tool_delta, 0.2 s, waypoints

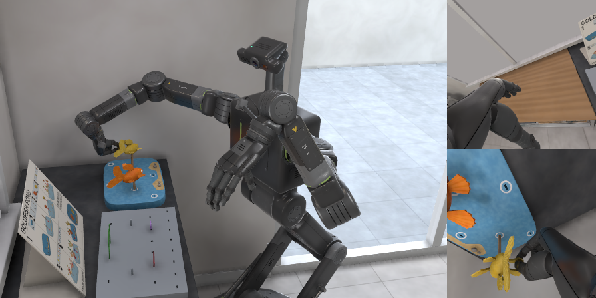R -406 948 1834, 66 34 67, -50 86 5, 0, tips 14 40 124, 17 54 125, 7 45 63, -10 43 56, -22 42 50. L 37 606 961, 0 100 0, 81 0 58, 96, tips 15 12 123, 21 -106 124, 4 -106 125, -13 -107 122, -28 -104 102. Base. Camera 1089, 1 46 89, 100 -3 0

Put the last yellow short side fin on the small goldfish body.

R499499500498508501501t502510497i502488495m500500500r500499501l500500500 L500500500500500500500 B500500500
